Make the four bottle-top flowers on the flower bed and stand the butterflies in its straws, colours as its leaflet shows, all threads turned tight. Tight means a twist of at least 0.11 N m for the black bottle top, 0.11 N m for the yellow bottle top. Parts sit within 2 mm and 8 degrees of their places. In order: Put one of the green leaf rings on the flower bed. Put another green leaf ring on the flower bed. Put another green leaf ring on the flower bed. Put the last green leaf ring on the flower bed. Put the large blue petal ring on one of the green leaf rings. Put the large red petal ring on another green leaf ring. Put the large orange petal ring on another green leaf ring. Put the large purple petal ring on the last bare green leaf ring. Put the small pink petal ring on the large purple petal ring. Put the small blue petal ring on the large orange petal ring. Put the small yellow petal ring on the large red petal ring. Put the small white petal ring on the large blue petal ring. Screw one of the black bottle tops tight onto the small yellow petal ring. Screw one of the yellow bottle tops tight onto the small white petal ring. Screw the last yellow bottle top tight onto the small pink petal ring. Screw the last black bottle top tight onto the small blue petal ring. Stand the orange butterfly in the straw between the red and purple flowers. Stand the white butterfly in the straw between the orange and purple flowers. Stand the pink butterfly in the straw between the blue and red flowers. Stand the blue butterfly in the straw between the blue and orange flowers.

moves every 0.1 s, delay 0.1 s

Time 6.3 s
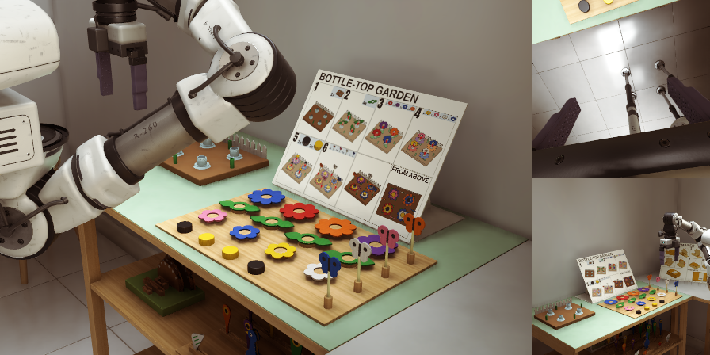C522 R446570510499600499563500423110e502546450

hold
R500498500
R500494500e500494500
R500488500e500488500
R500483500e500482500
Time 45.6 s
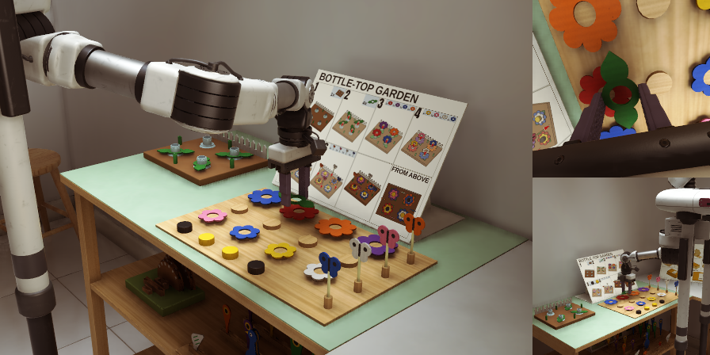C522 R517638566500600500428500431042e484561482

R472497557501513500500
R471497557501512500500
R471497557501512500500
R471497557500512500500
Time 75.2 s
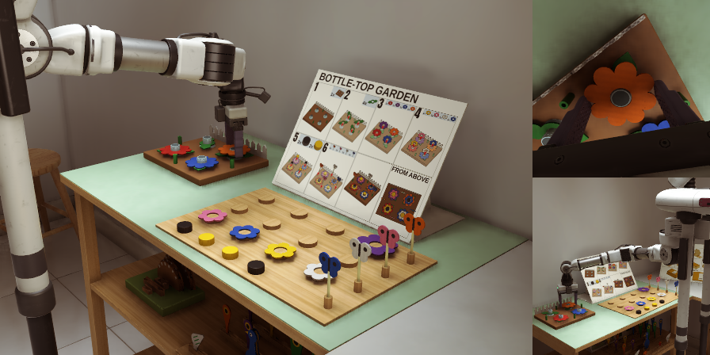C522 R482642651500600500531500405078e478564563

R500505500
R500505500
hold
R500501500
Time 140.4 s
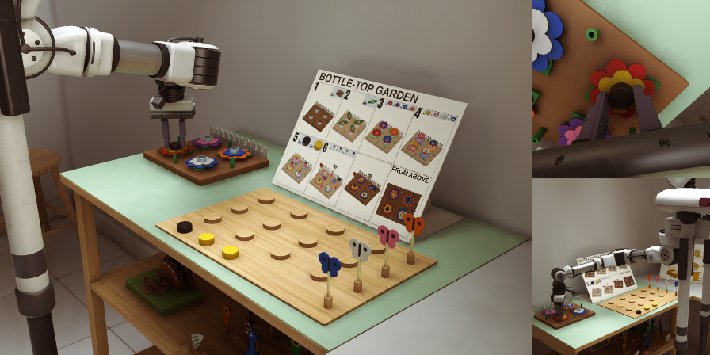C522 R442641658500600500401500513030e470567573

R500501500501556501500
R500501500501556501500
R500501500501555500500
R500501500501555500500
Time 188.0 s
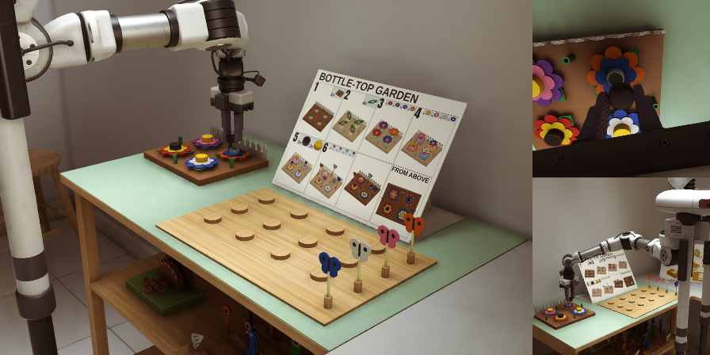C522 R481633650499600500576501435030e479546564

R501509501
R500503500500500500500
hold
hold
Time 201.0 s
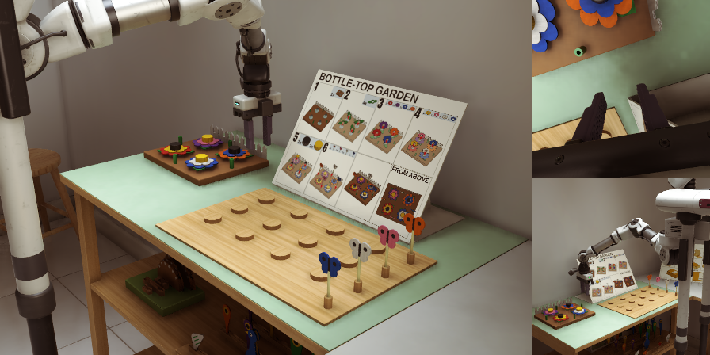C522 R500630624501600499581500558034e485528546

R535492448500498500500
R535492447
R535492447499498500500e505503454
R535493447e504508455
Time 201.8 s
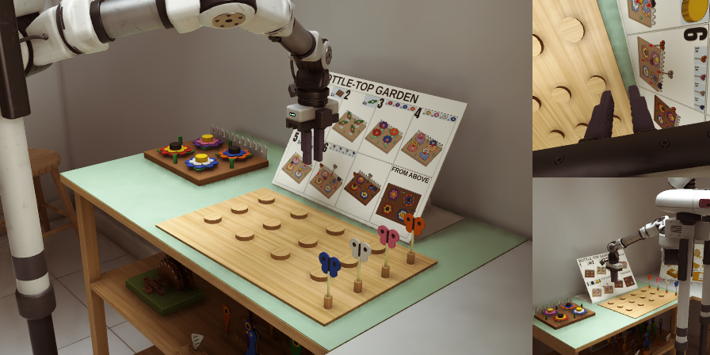C522 R530623579501600499578500562021e489526508

R535492448500499500500
R535492448499498500500
R535492448499498500500
R534492448500498500500
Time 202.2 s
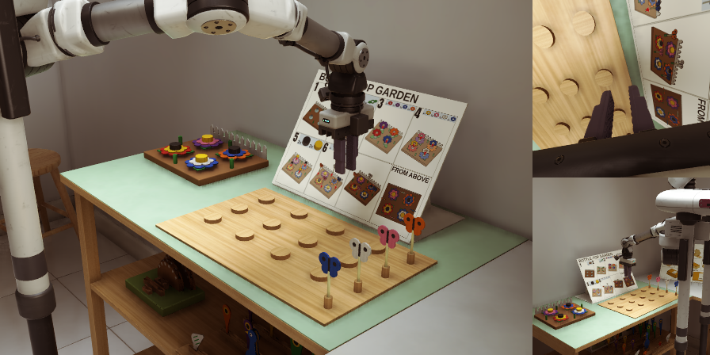C522 R546619556500600500576500565021e487527496

R534492448500498500500
R534492448
R534492450499499500500
R529496457
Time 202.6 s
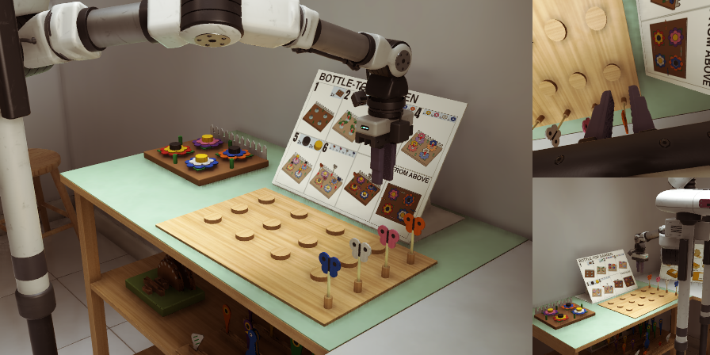C522 R561616533500600500575500566021e486531489

R522505467500499499500
R515512478
R507515490499499500500
R502512498
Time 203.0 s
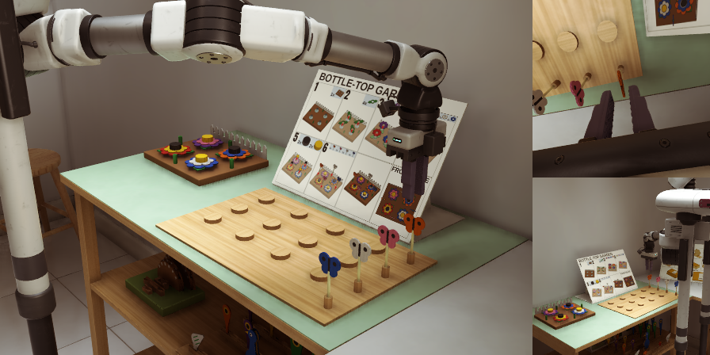C522 R571617518500600501574499568021e487537490

hold
hold
hold
R500505500
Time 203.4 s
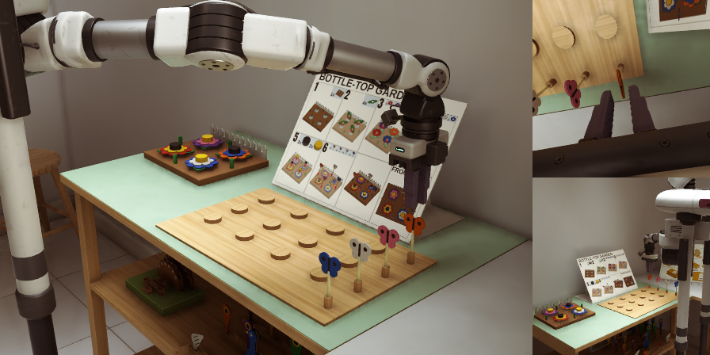C522 R572620518500600500573500568021e488539491

R500512500500501500500
R499519500
R499523500
R500520500
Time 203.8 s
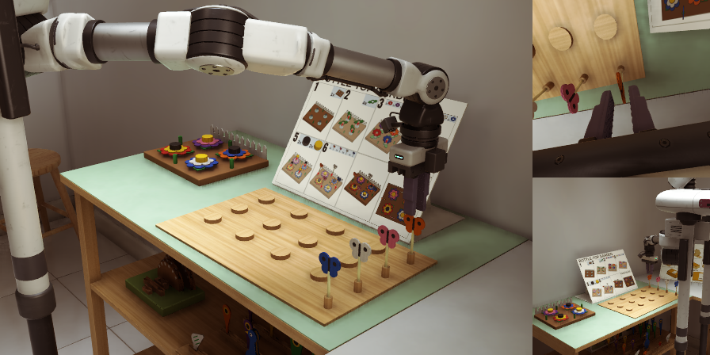C522 R571625518500600500574500567021e488542491

R500515500
R500508500
R501503500500501499480
hold
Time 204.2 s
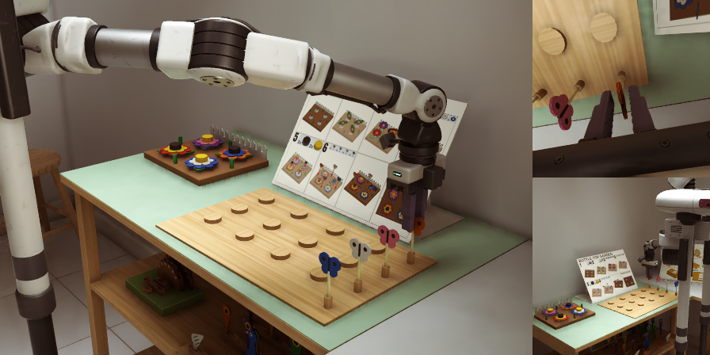C522 R571632518500600500574500567021e489546492

R500500500500500500500
hold
hold
hold
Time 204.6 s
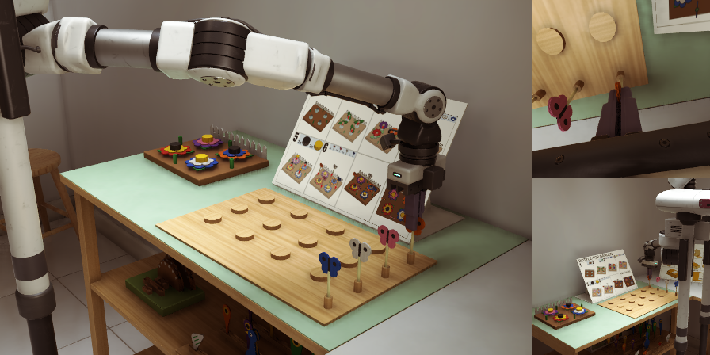C522 R571632518500600499574500567003e489546492

R500499500
R500493500
R499485500
R496476504
R492472510
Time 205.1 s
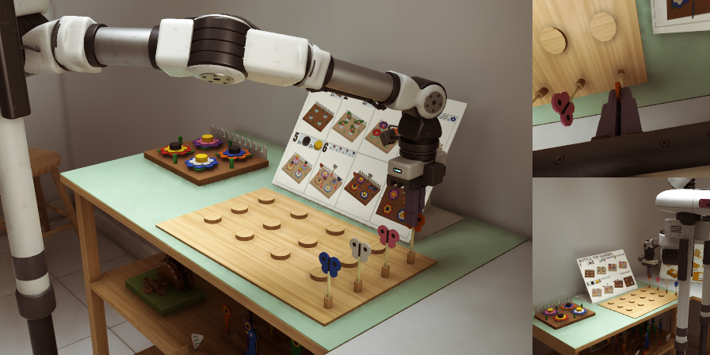C522 R571629518501600499574500567003e488544492

R483480522
R473491534
R465497544501500501500
R461497549
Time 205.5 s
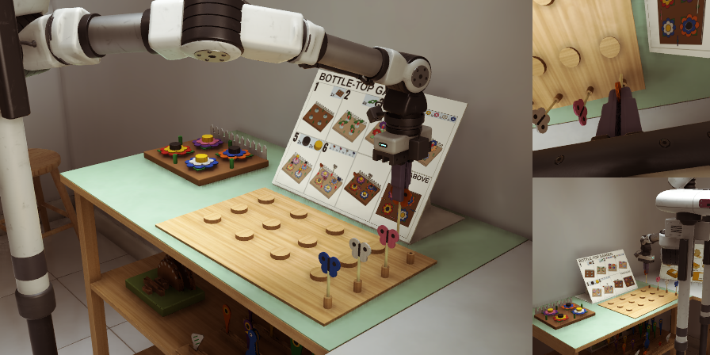C522 R564620527501600499574500567003e487534488

R459497551
R458498552
R459498553501501500500
R459498553
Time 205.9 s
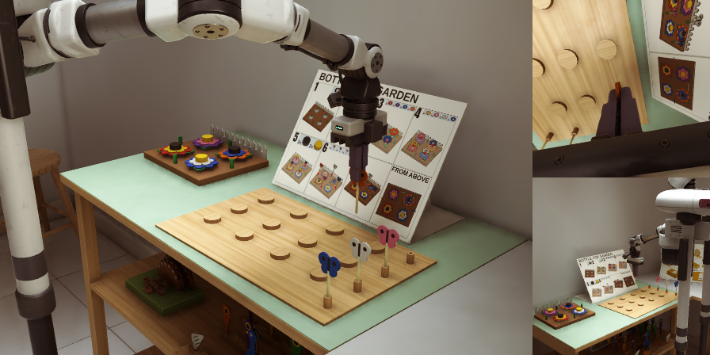C522 R546619549500600500574500567003e486526491

R459497552
R459497551
R459498552e504498525
R459498552e506508524
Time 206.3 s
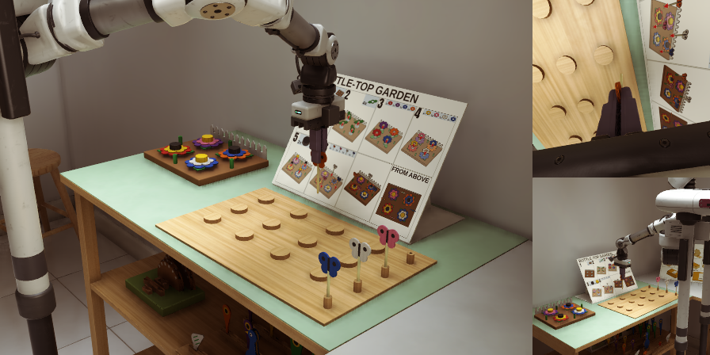C522 R528618571501600500575499566003e486521500

R459498552e506508529
R459497551
R459497552501501500500
R459497552
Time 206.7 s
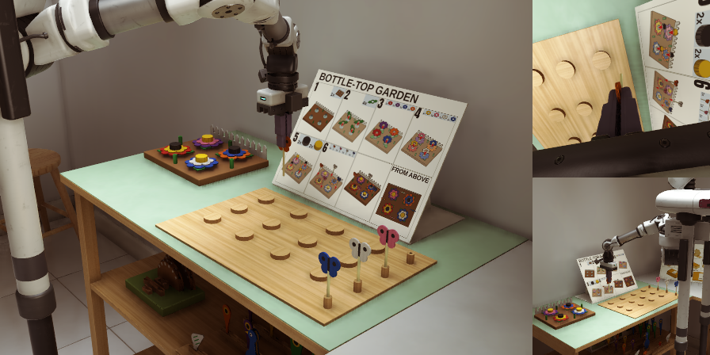C522 R510617593501600500575500566003e488522513

R459497552
R459497552
R459497551
R459497551
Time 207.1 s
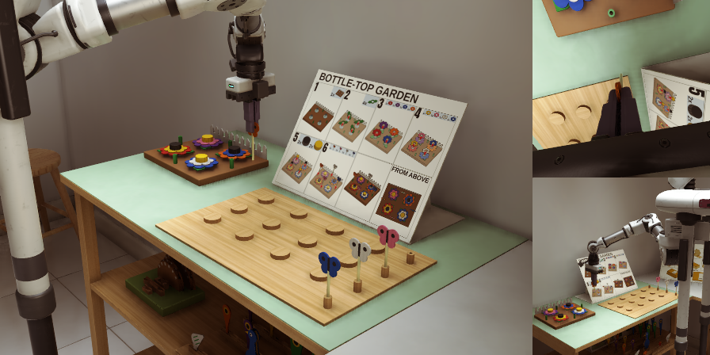C522 R493615616501600500576500565003e487522532

R459497552
R459497552501501501500
R458497552
R458497552
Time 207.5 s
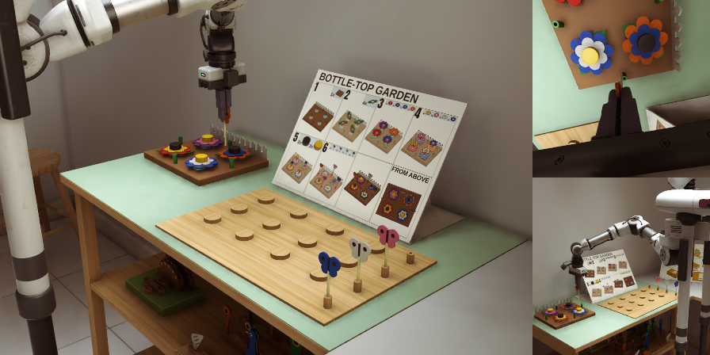C522 R475614638500600500576500565003e481525553

R459497551
R459497551
R459496551
R461498549
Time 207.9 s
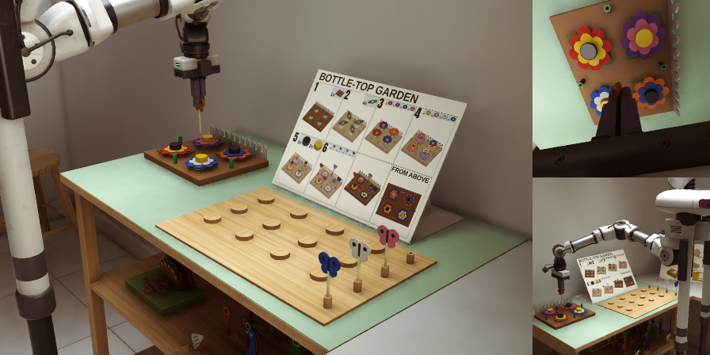C522 R457613660500600499576501565003e469529574

R468504540
R476511529
R488515517
R496515507
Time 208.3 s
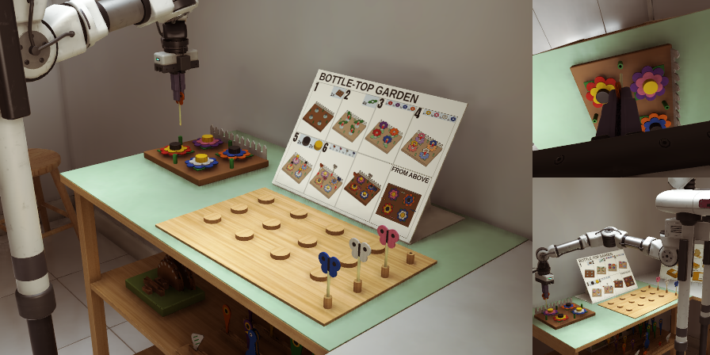C522 R442615677500600499576501565003e454536590

R500509501501501500500
hold
hold
R500500500
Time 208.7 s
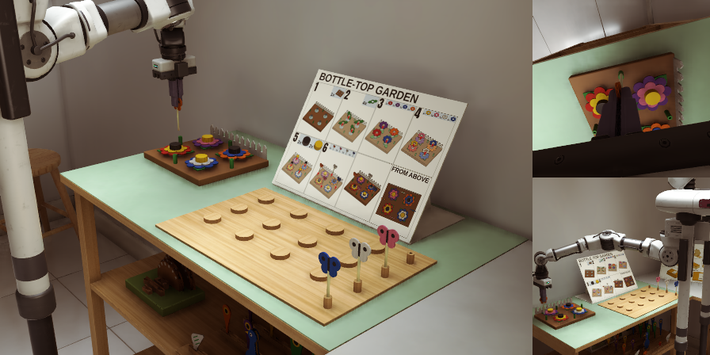C522 R441619679500600500577500564003e452539592

R500501500
R500502499
R501503497
R502504496
R503504496
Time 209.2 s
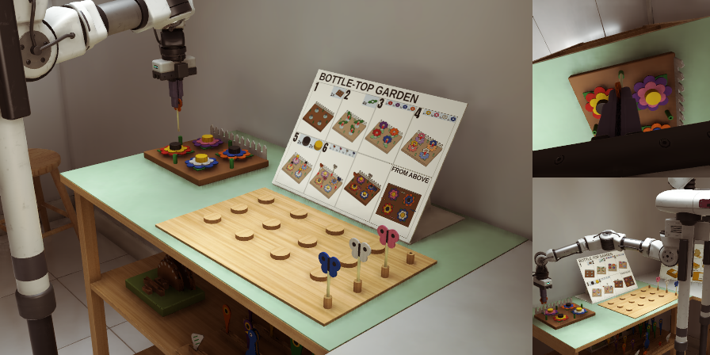C522 R441620679500600500577500564003e453539591

R503504496
R502504497
R501504498
R500504500
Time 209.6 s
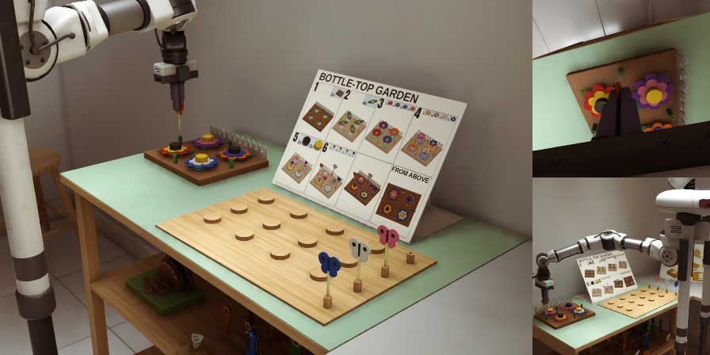C522 R443621677500600500577500564003e454539590

R499503501
R499503501
R500503500
R500504501
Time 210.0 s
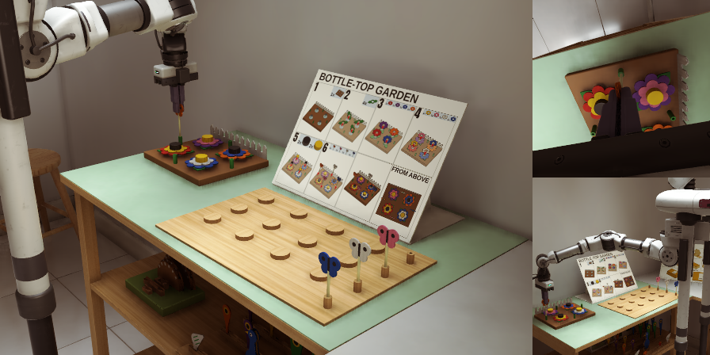C522 R442623677500600500577500564003e454540591

R500505500
R500506500
R500506500
R500505501
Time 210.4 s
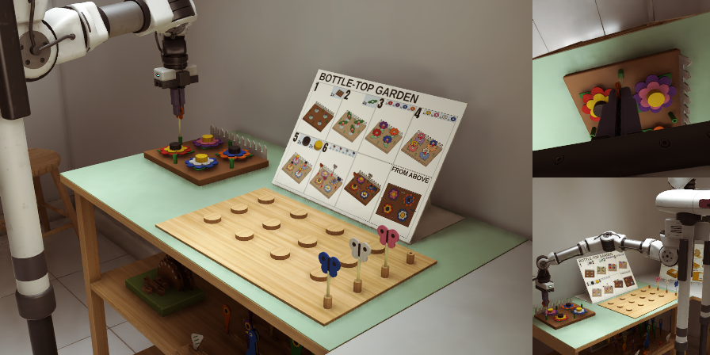C522 R443625677500600500577500564003e454541591

R500505501
R500506500
R500506500
R500505500
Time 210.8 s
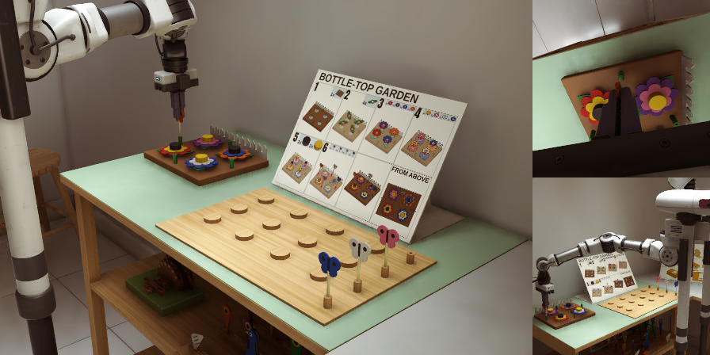C522 R443627677500600500577500564003e454543591

R500505501
R500504501
R500500500
hold
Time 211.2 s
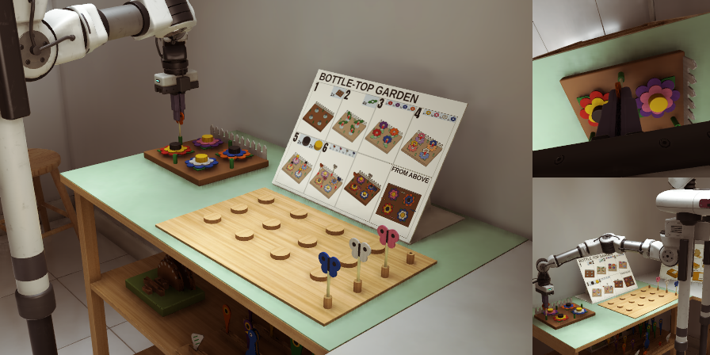C522 R442628677500600499577500564003e453544591

hold
hold
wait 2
R500500500500501500517
hold
